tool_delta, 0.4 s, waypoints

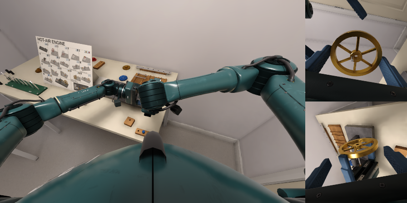R 0 365 325, 1 76 65, -26 63 -73, 110. L -5 412 360, 97 16 -20, -15 99 8, 99. Base. Head 0 50. Camera 561, 0 77 64, 100 0 0

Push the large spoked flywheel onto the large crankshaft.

R503506550497500500500 L500499500500500500490 B500500500
